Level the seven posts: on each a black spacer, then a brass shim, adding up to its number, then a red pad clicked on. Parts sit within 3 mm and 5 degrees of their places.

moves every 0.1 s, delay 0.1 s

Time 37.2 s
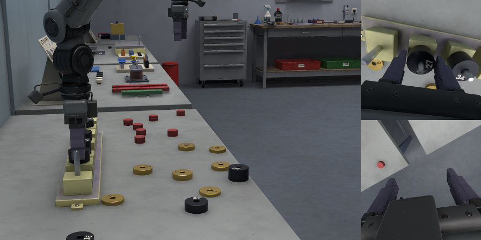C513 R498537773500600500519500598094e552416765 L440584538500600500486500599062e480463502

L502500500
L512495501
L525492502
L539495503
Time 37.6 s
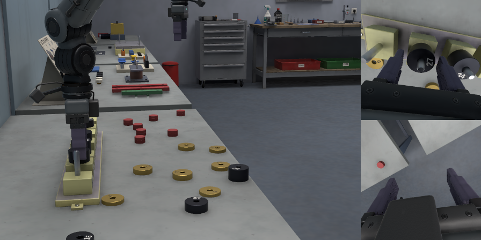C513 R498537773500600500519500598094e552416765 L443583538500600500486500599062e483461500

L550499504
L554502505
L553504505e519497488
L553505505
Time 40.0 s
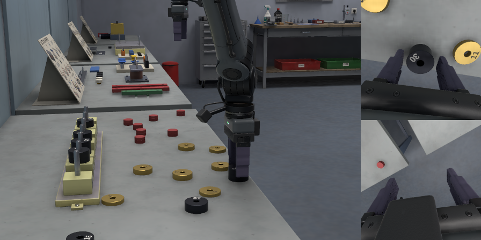C513 R498537773500600500519500598094e552416765 L531598545500600500486500599062e508475490

hold
L500500501500500500460
L500500500500500500490
L500500500500500500490
L500500500500500500490
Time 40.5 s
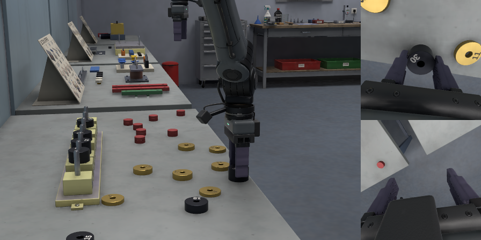C513 R498537773500600500519500598094e552416765 L531598545500600500486500599047e508475490

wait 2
L491491498
L481482494
L468477489
L460476487
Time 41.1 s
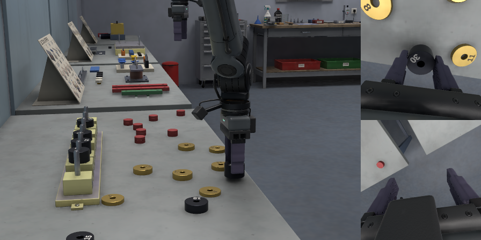C513 R498537773500600500519500598094e553416765 L526593543500600500486500599047e509467487

L455478486
L455481486
L455483486
L454483485
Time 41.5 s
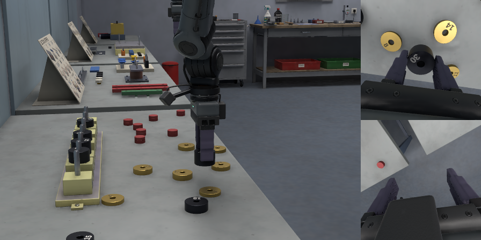C513 R498537773500600500519500598094e553416765 L506584537500600500486500599047e512457484

L453484485
L454484485
L454485486
L453485485
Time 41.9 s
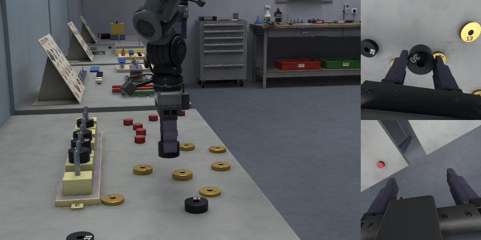C513 R498537773500600500519500598094e553416765 L486577531500600500486500599047e511454484

L453486486
L453486486
L453487485
L453488485
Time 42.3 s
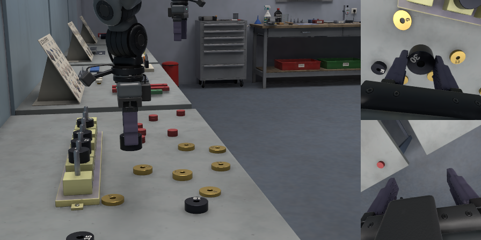C513 R498537773500600500519500598094e552416765 L465571525500600500486500599047e506455486

L455490486
L459492487
L468497490e484503507
L478501493
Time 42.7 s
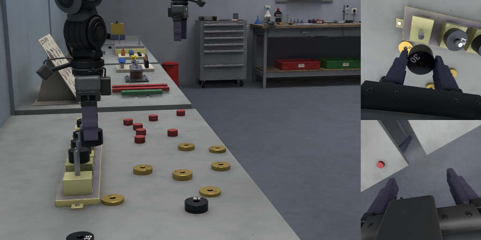C513 R498537773500600500519500598094e552416765 L446568519500600500486500599047e499458489

L489501496
hold
hold
L500503500
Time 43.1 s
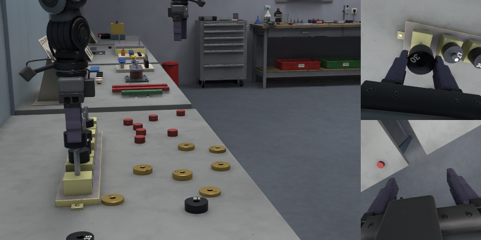C513 R498537773500600500519500598094e553416765 L442569518500600500486500599047e497458490

L500508500
L500509500
L500509499
L500514499
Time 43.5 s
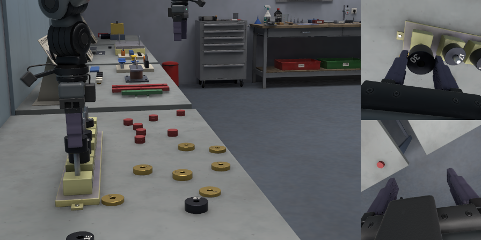C513 R498537773500600500519500598094e553416765 L442572518500600500486500599047e496460491

L500520500
L500523500
L500522500
L500515500
